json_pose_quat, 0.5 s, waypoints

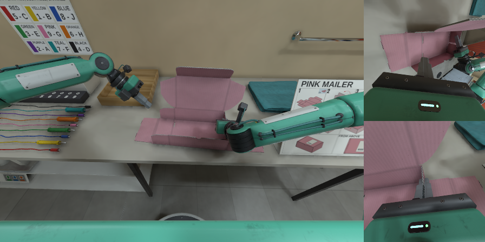R 553 -198 57, 85 -8 -53, -9 -100 0, 2. L 566 144 142, -7 -63 -77, -24 -74 62, 0. Base. Head 0 47. Camera 132 2 509, 68 0 -73, 0 -100 0
{"right": {"position": [0.553, -0.198, 0.057], "rotation": [0.023, 0.873, -0.039, 0.485], "gripper": 0.002}, "left": {"position": [0.566, 0.144, 0.142], "rotation": [0.336, 0.934, -0.124, 0.009], "gripper": 0.000}, "base": [0.000, 0.000, 0.000], "head": [0.000, 0.819]}

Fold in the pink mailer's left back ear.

{"right": {"position": [0.554, -0.198, 0.046], "rotation": [0.024, 0.878, -0.039, 0.477], "gripper": 0.000}, "left": {"position": [0.572, 0.160, 0.119], "rotation": [0.382, 0.923, -0.048, -0.019]}}
